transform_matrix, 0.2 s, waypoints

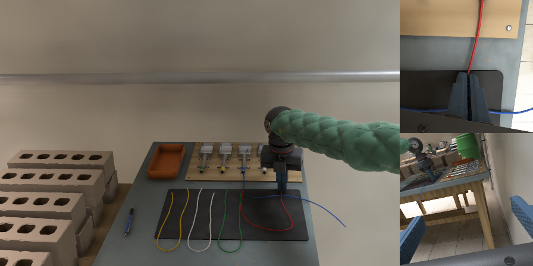R 474 -50 931, 56 83 -7, 83 -56 -3, 110. L 638 607 841, 10 -13 -99, -77 -64 0, 2. Camera -309 1452 1544, 79 -48 -39, -54 -84 -5
right matrix: 0.062 0.829 0.556 0.474 0.046 -0.559 0.828 -0.050 0.997 -0.026 -0.073 0.931; gripper: 0.110
left matrix: 0.628 -0.772 0.101 0.638 -0.761 -0.636 -0.128 0.607 0.163 0.003 -0.987 0.841; gripper: 0.002

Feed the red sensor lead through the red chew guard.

right matrix: 0.061 0.829 0.556 0.474 0.044 -0.559 0.828 -0.050 0.997 -0.026 -0.071 0.931
left matrix: 0.666 -0.738 0.111 0.653 -0.729 -0.675 -0.115 0.587 0.160 -0.004 -0.987 0.844; gripper: 0.000
